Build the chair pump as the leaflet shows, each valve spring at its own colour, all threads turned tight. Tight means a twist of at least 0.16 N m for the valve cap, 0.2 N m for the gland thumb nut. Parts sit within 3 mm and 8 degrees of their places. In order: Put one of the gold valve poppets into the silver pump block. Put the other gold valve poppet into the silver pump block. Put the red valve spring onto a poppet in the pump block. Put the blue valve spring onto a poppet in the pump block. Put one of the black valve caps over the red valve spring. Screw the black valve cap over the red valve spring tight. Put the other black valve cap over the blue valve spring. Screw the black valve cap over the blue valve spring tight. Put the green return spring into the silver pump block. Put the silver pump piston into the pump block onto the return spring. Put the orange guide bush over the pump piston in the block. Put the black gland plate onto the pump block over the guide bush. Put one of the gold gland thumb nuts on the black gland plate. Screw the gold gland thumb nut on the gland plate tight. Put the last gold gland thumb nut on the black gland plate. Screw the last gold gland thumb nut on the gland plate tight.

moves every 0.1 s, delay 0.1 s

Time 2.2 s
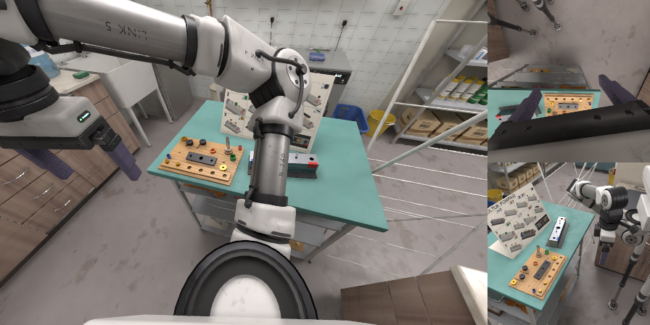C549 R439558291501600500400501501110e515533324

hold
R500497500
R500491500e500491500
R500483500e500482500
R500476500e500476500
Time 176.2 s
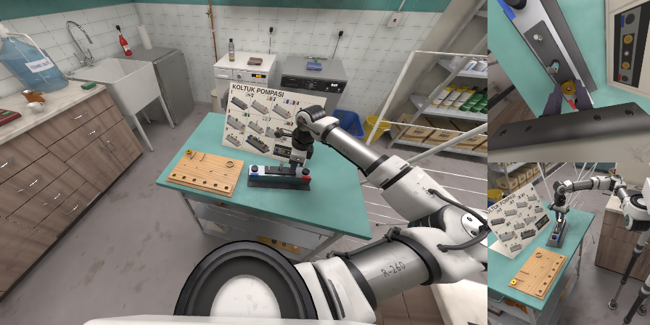C549 R548627351500600500543500590025e587572271

R500500500500561500500
R500500500500561500500e500498500
R500500500500560500500
R500500500500560500500
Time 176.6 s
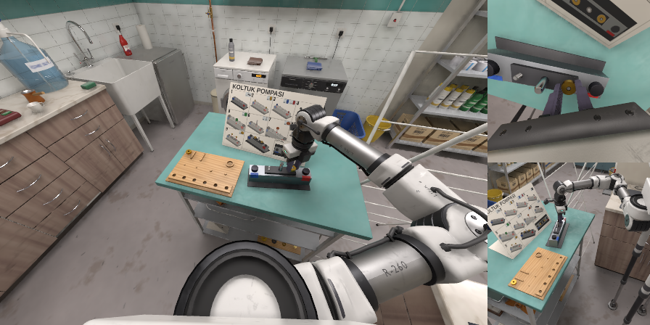C549 R548627351500600500596500527025e587570271

R500500500500560500500
R500500500499561500500
R500500500500561500500
R500500500500560500500
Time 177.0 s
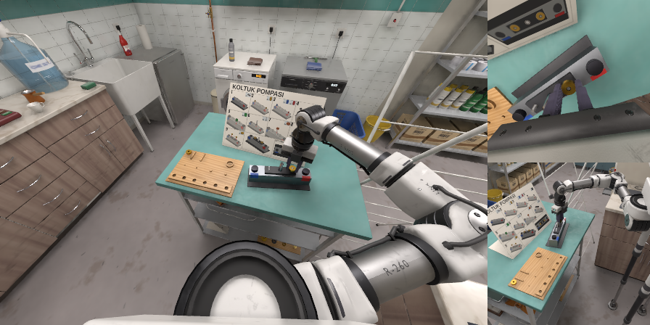C549 R548627351500600500584500446025e587568271

R500500500500560500500
R500500500500560500500
R500500500500561500500
R500500500500561500500e499494500
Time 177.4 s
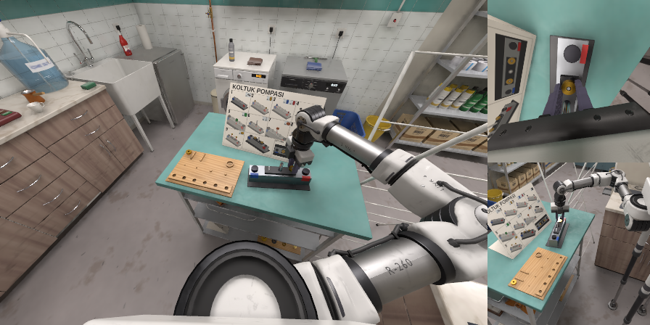C549 R548627351500600500516500401025e586565271

R500500500500560500500
R500500500500560501500
R500500500500548500500
R500500500500526500500
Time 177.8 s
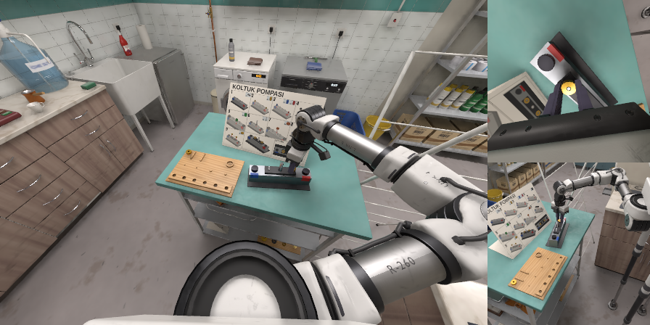C549 R548627351500600500437500422025e586562270

hold
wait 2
R500500500500500500510
R500500500500500500508
hold
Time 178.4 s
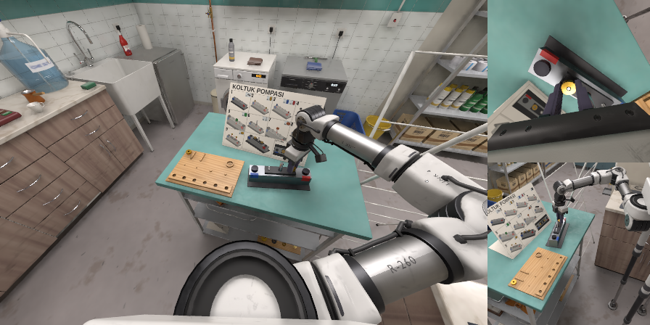C549 R548627351500600500427500431025e586560270

hold
hold
hold
R500500500500487500500
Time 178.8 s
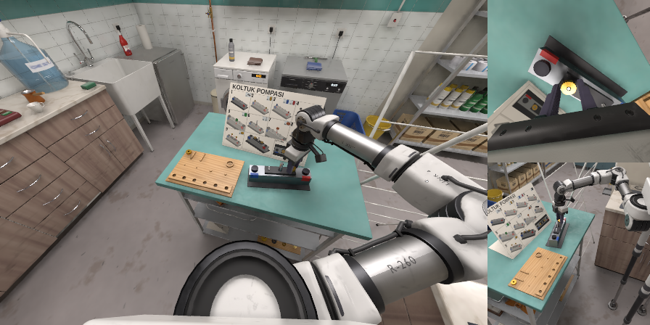C549 R548627351500600500427500431033e586560270

R500500500500465500500
R500500500500447500500
R500500500500440500500e502511500
R500500500500439500500
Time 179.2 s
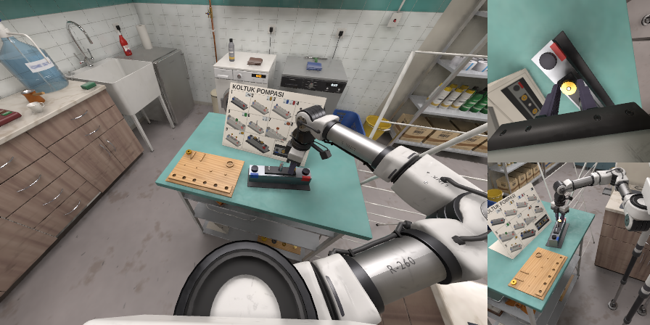C549 R548627351500600500461500408033e586562270

R500500500500440500500
R500501500500440500500
R500501500500440500500
R500500500500440500500e501510501
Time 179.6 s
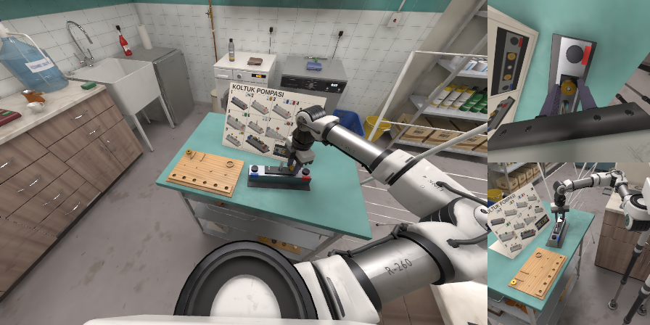C549 R548627351500600500543500410033e587566271

R500500500500440500500
R499500500501439500500
R500500500501439500500
R500500500500440500500
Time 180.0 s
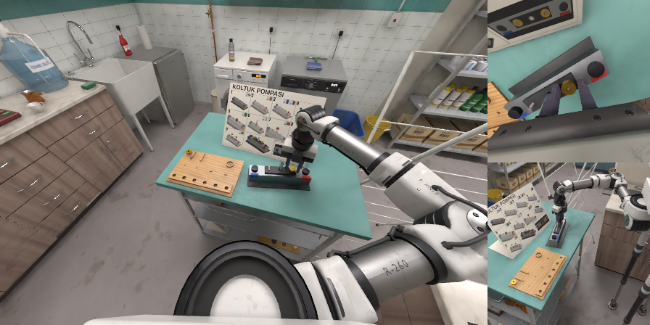C549 R548627351500600500596500473033e587569271

R500500500500440500500
R500500500500440500500
R500500500500439500500e501507499
R500500500500439500500
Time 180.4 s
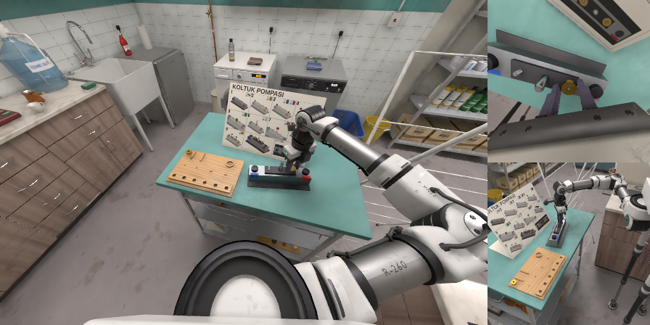C549 R548628351500600500584500554033e587571271

R500500500500440500500
R500500500500440500500
R500500500500440500500
R500500500500440500500
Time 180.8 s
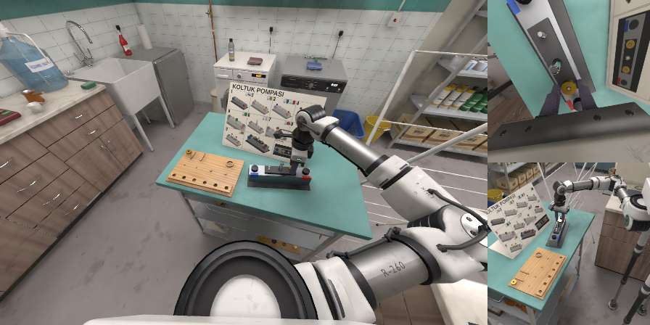C549 R548627351500600500516500599033e587572271

R500500500500440500500
R500500500500439501500e500507501
R500500500500439501500
R500500500500440500500
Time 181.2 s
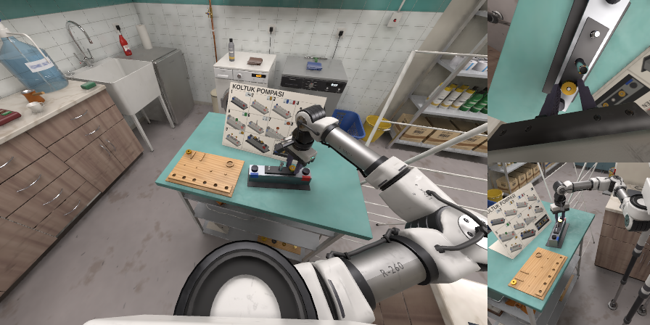C549 R548627351500600500436500577033e587574271

R500500500501440500500
R500500500500452500500
R500500500500475500500
hold
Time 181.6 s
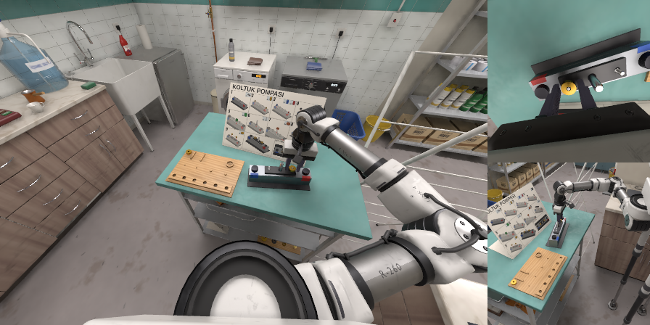C549 R548627351499600500400500509033e587576271

R500500500500499500500
hold
hold
R500500500500501500467
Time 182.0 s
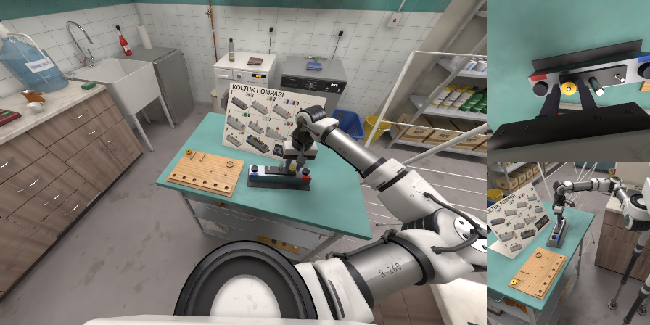C549 R548627351500600499400500502033e587576271

hold
hold
hold
hold
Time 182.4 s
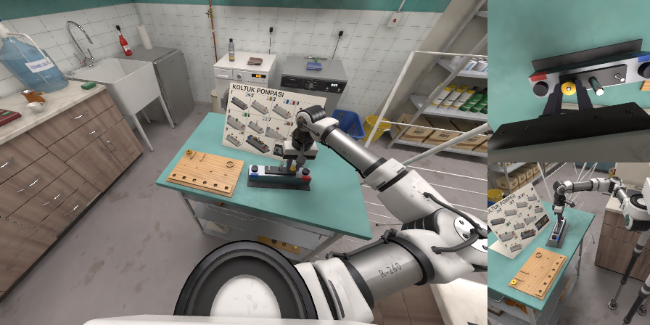C549 R548627351500600500400500503025e587576271

hold
R500500500500503500500
R500500500500523500500
R500500500500545500500e500501500
R500500500500558500500
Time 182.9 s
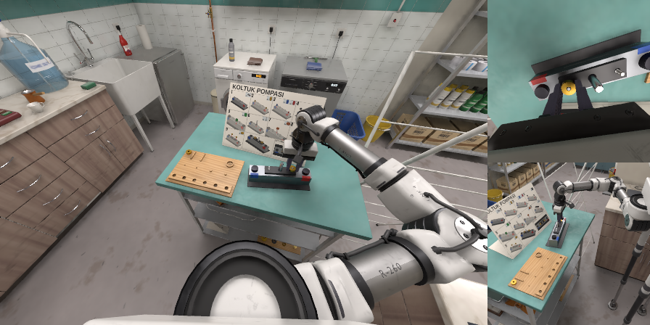C549 R548627351500600500403500523025e587575271

R500500500500560500500
R500500500500560500500
R500500500499560500500
R500500500499561500500
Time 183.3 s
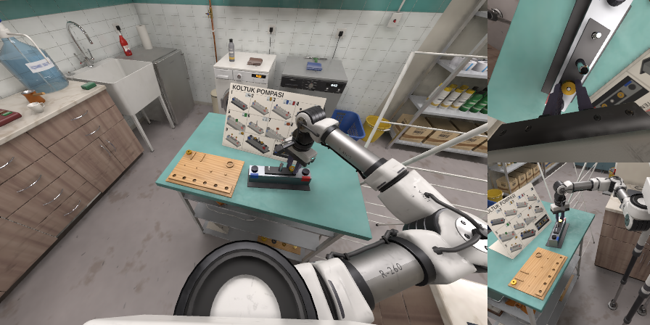C549 R548628351500600500451500587025e587575271

R500500500499561500500
R500500500500560500500
R500500500500560500500
R500500500499561500500e500499500
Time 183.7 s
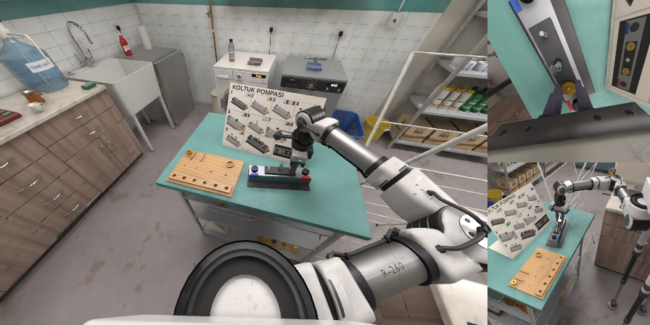C549 R548628351500600500533500594025e587573271

R500500500499561500500
R500500500500560500500
R500500500500560500500
R500500500500560500500
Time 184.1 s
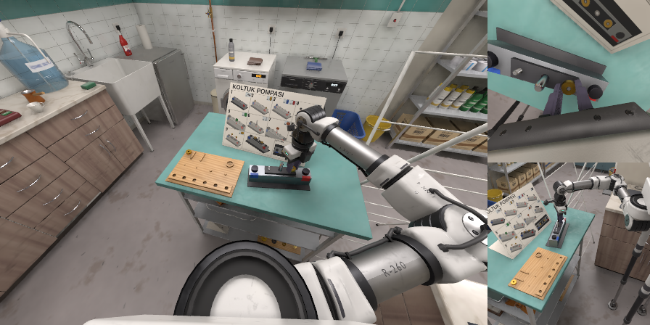C549 R548628351500600500593500537025e587571271

R500500500499561500500
R500500500499561500500
R500500500500560500500
R500500500500560500500e499496501
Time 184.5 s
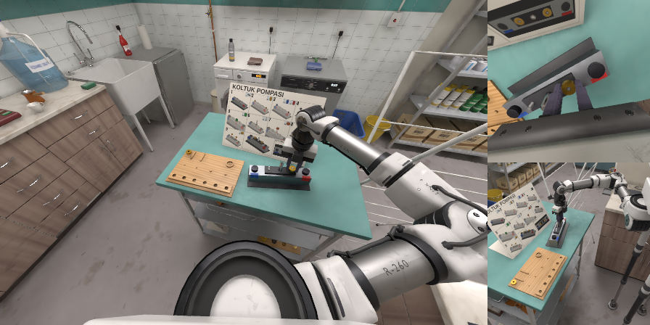C549 R548628351500600500589500455025e587569271

R500500500500560500500
R500500500500561500500
R500500500500561500500
R500500500499560500500
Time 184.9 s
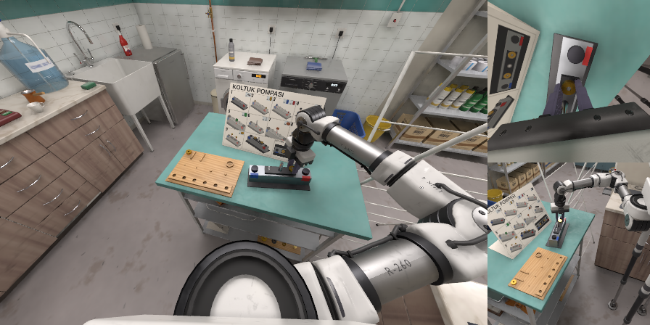C549 R548628351500600500526500403025e587566271

R500500500499560500500
R500500500500560500500e498494502
R500500500500557500500
R500500500500537500500
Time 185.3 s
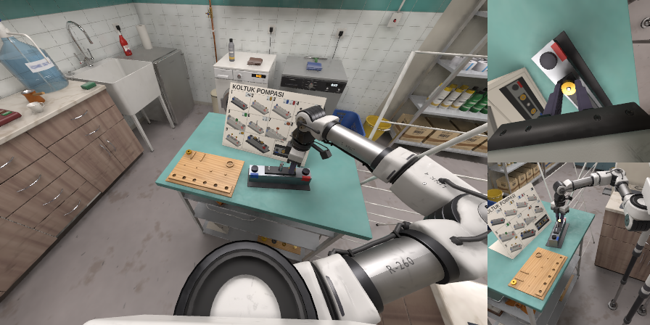C549 R548628351500600500445500416024e586563271

R500500500500515500500
R500500500500503500500
hold
hold
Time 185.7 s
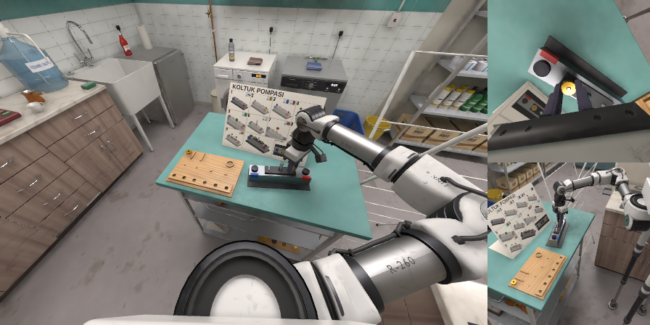C549 R548628351500600500428500431024e586561271

R500500500500500500510
R500500500500500500509
hold
hold
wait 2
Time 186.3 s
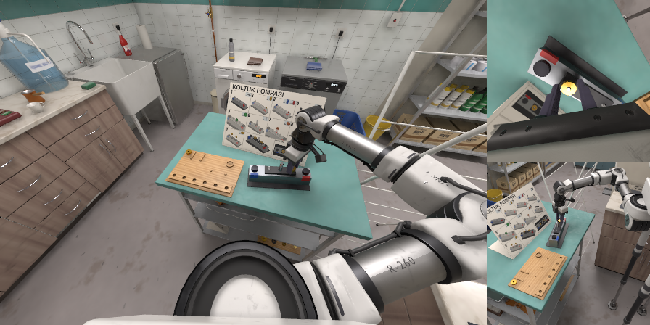C549 R548628351500600500428500431033e586561270

R500500500500487500500
R500500500500465500500
R500500500500447500500
R500500500500441500500
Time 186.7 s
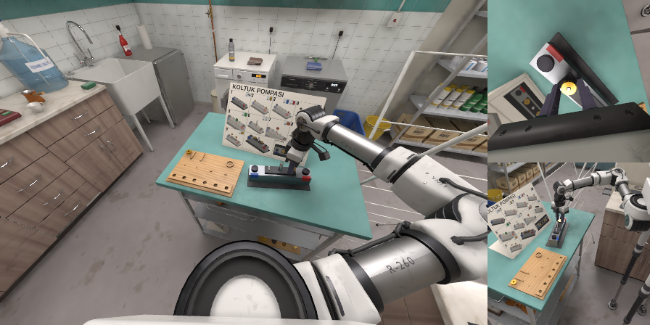C549 R548628351500600500452500412033e586562271

R500500501500440500500
R499500500500439500500e502511500
R500500500501439500500
R500500500501440500500
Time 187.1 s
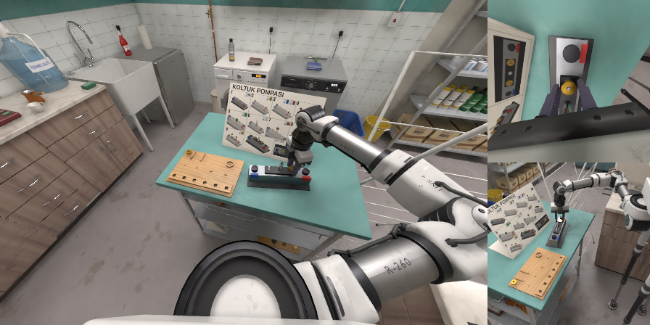C549 R548628351500600499534500406033e586566271

R500500500500440500500
R500500500500440500500
R500500500500440500500
R500500500501440500500
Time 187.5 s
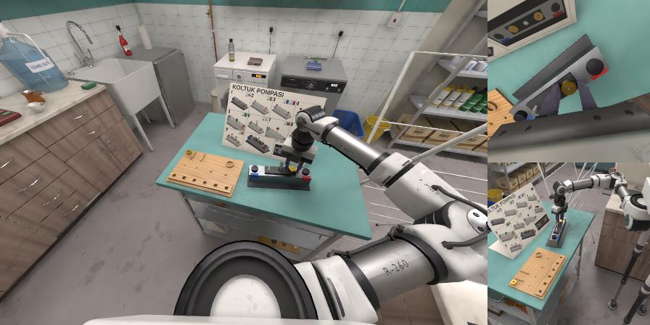C549 R548628351500600500593500462033e587568271

R500500500500439500500e501509500
R500501500500439500500
R500501500500439500500
R500500500501440500500
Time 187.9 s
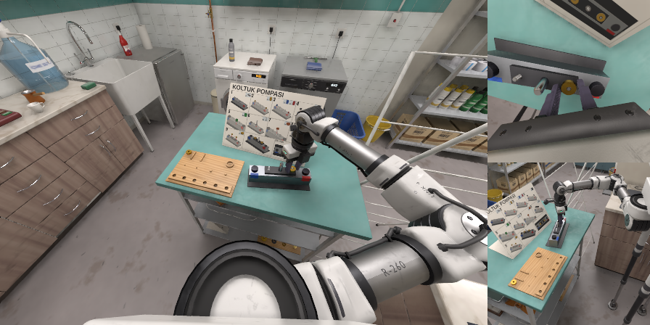C549 R548628351500600500589500545033e587571271

R500499500500440500500
R500500500500440500500
R500500500500440500500
R500500500500440500500e500507501
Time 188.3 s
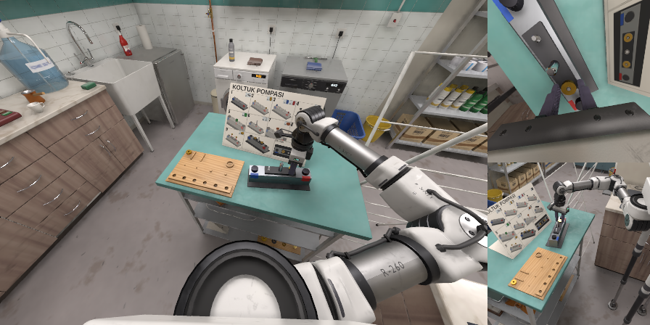C549 R548628351500600500526500597033e587573271

R500500500500439500500
R500501500500439500500
R500500500500440500500
R500500500500440500500
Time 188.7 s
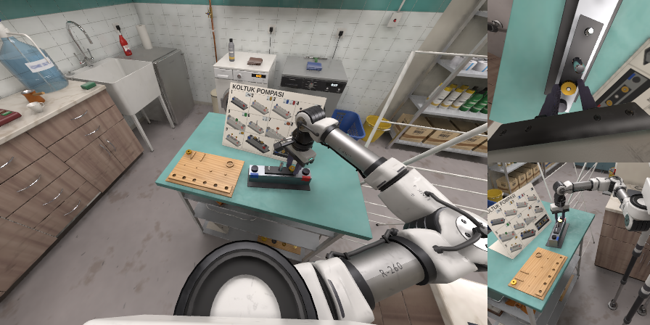C549 R548628351500600500445500583033e587575271

R500500500500440500500
R500500500500440500500
R500500500500452500500e500506501
R500500500500474500500
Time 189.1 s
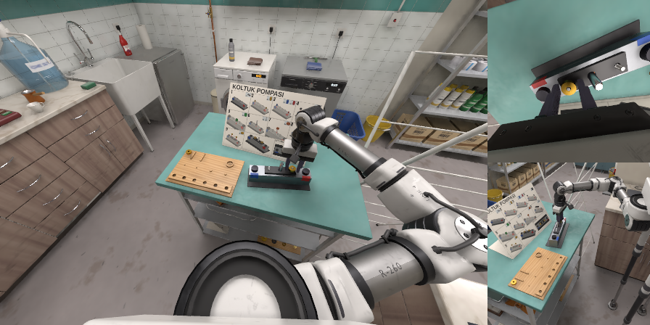C549 R548628351500600500401500515033e587575271

hold
hold
hold
R500500500500500500467
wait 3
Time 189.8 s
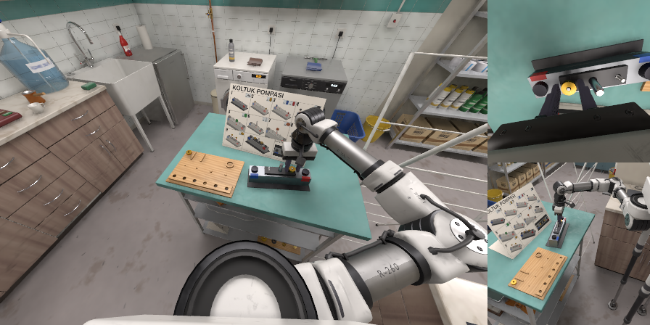C549 R548629351500600500400500502033e587578271

hold
hold
R500500500500504500500
R500500500500524500500
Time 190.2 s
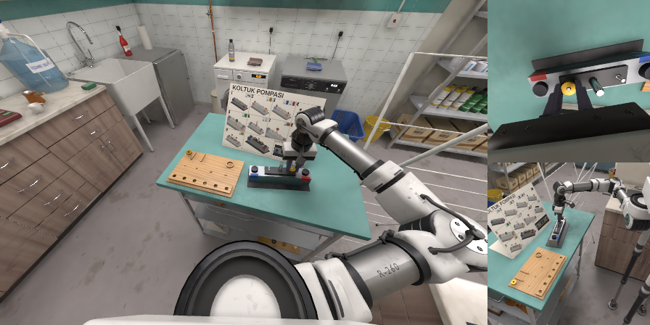C549 R548629351500600500400500502024e587578271

R500500500500546500500
R500500500500558500500
R500500500500560500500
R500500500500560500500
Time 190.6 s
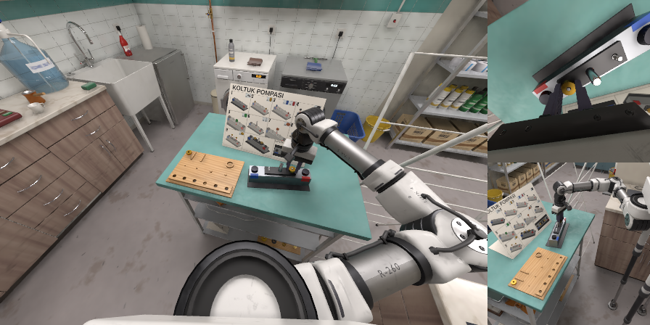C549 R548629351500600500414500552024e587577271

R500500500500560500500
R500500500500560500500
R500500500500560500500
R500500500500561500500
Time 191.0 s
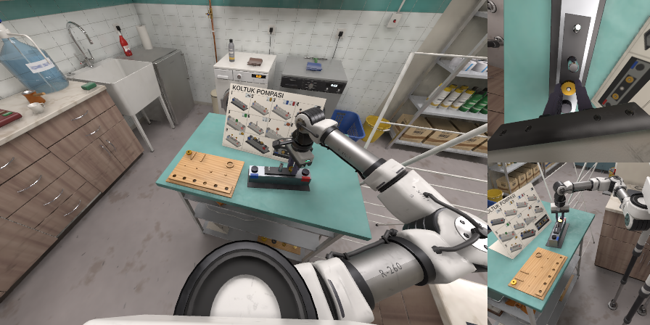C549 R548629351500600500481500598024e587575271

R500500500500561500500
R500500500500560500500
R500500500500560500500
R500500500500560500500
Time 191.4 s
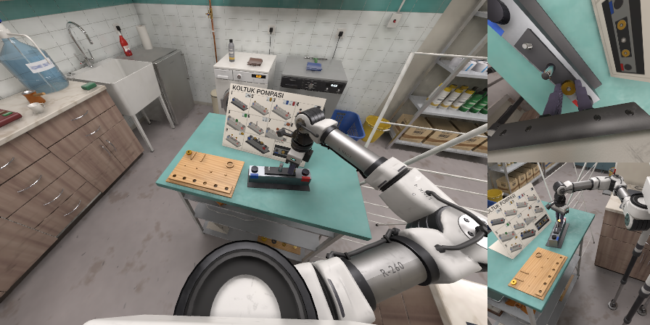C549 R548629351500600500561500579024e587573271

R500500500500561501500
R500500500500561501500e499498501
R500500500500561500500
R500500500499560500500
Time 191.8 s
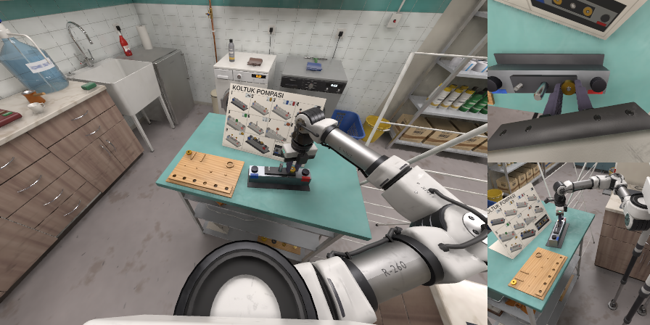C549 R548629351500600500600500506024e587571271

R500500500500560501500
R500500500500560500500
R500500500500560500500
R500500500500561500500e499496501
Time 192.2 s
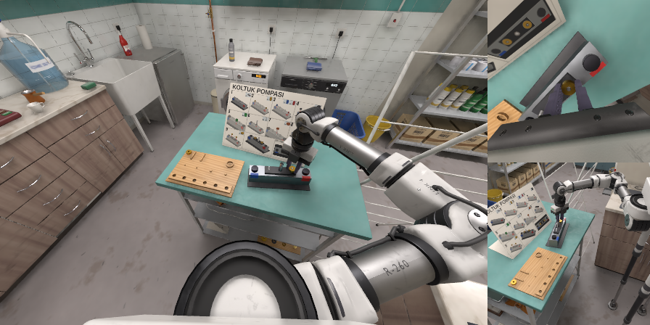C549 R548628351500600500571500430024e587568271

R500500500500561500500
R500500500500560500500
R500500500500560500500
R500500500500561500500
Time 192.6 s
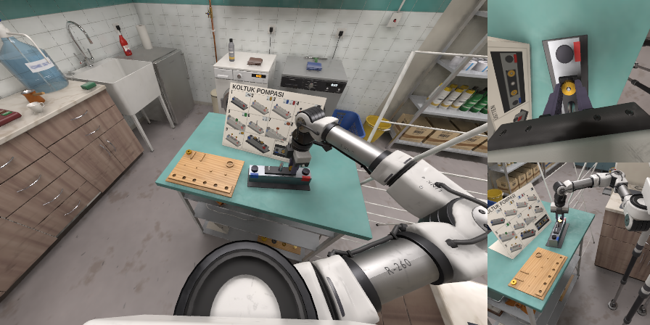C549 R548628351500600500495500400024e586565271

R500500500500557501500
R500500500500537501500
hold
hold
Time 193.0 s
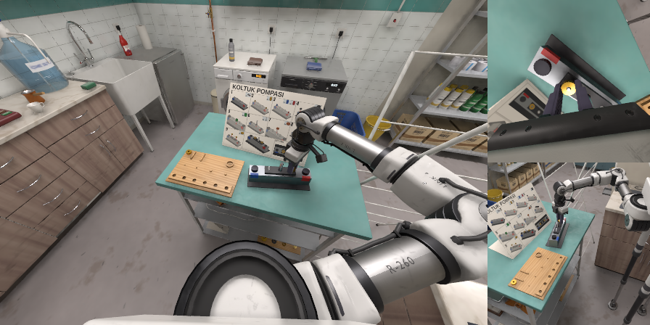C549 R548628351500600500429500429024e586562271

R500500500500500500500
hold
hold
R500500500500500500510
R500500500500500500509
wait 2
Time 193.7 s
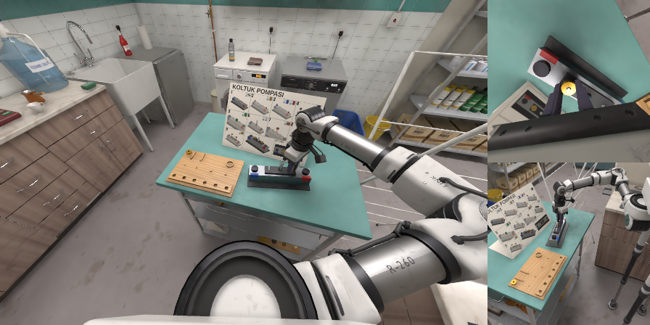C549 R548628351500600500428500431032e586562271

hold
hold
R500500500500487500500
R500500500500465500500
R500500500500447500500e502512500
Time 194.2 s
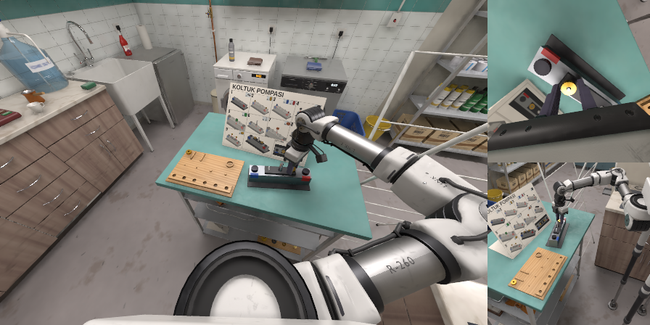C549 R548628351500600500437500423033e586562271

R500500500500440500500
R500500500500439500500
R500500500500439500500
R500500500500439500500
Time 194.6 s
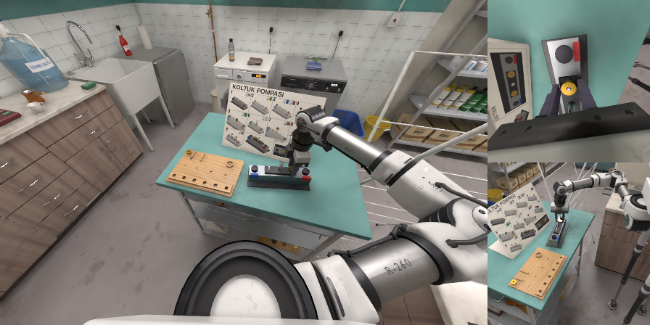C549 R548628351500600500514500401033e587566271

R500500500500438500500
R500500500500438500500
R500500500501439500500e501508499
R500500500501439500500
